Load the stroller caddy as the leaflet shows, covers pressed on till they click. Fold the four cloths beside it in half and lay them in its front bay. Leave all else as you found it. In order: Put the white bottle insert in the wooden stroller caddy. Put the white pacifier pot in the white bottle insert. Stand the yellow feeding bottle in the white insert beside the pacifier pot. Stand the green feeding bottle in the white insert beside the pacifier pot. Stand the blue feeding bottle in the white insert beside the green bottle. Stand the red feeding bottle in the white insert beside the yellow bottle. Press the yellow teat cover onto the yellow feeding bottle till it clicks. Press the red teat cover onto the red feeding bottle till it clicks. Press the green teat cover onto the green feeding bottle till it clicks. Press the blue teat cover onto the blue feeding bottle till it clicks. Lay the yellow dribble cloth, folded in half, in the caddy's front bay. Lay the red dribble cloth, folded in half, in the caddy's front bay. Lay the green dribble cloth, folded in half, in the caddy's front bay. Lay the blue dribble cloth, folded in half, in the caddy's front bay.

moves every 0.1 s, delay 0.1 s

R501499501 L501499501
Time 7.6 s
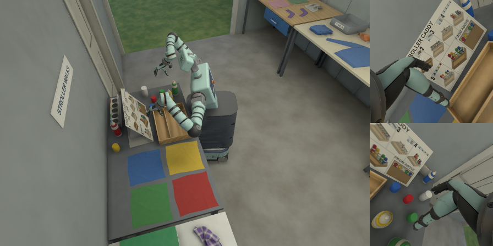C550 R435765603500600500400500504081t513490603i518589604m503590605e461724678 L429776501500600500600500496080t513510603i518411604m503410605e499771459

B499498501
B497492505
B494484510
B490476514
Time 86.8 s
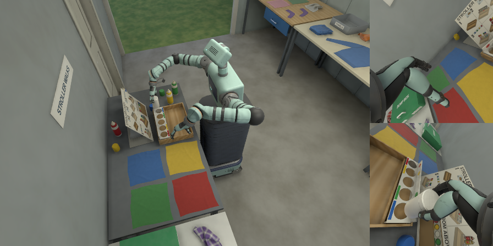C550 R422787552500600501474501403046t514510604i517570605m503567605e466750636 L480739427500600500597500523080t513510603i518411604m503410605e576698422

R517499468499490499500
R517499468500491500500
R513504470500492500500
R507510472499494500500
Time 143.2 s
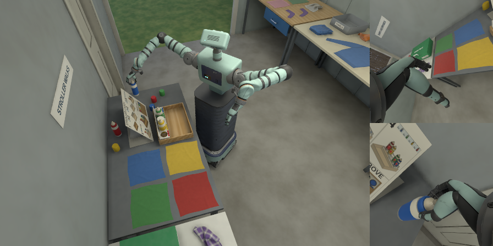C550 R370786608498600500406499465037t513510604i518560605m504559605e441714665 L555739452500600500566500575080t513510603i518411604m503410605e636698504

R528495496499497499500
R529495497500497499500
R529495497500497499500
R529495497500497499500e510488503
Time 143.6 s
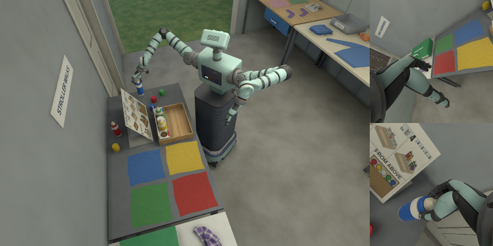C550 R383784605499600500408499461037t513510604i518560605m504559605e446706665 L555739452500600500566500575080t513510603i518411604m503410605e636698504

R529494497
R528494497500498499500
R528495496500497499500
R528495495499497500500
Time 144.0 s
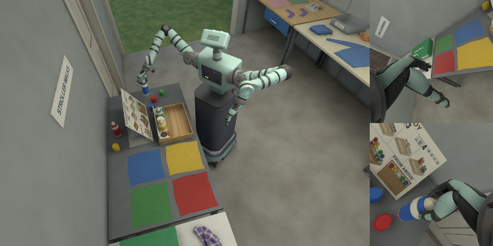C550 R395782603499600500409499458037t513510604i518560605m504559605e452700666 L555739452500600500566500575080t513510603i518411604m503410605e636698504

R524497489499497500500
R519498483500497499500
R517499480500497499500t503529493m500489496
R518499479500496499500
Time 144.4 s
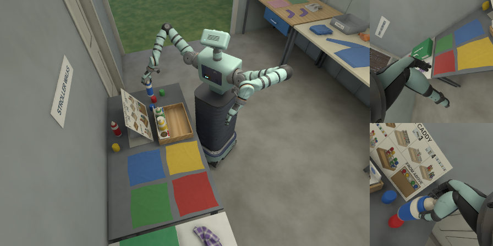C550 R405781595499600500411499454037t513510604i518560605m504559605e451700666 L555739452500600500566500575080t513510603i518411604m503410605e636698504

R518498479500496500500
R518498480499497500500
R518498480499497500500
R517498480500497500500
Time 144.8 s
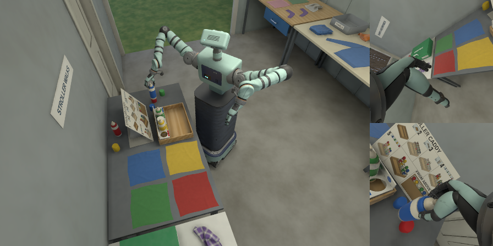C550 R413780585499600500414499450037t513510604i518560605m503559605e445707665 L555739452500600500566500575080t513510603i518411604m503410605e636698504

R517499480500497500500
R517499479499497500500
R518498479499497499500
R517498480500497499500
